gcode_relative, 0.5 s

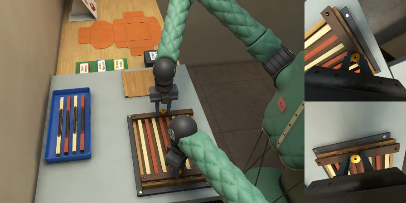R 645 -120 60, 0 0 -100, -100 1 0, 35. L 653 184 59, 0 0 -100, 72 69 0, 25. Camera 865 814 966, -14 -73 -67, -98 18 0

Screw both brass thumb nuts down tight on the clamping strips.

T1 G91 G1 X-0.9 Y0.7 Z-0.6 A0.2 B0.0 C18.7 S35.1
T2 G91 G1 X0.4 Y0.9 Z0.5 A0.0 B0.1 C19.2 S40.1
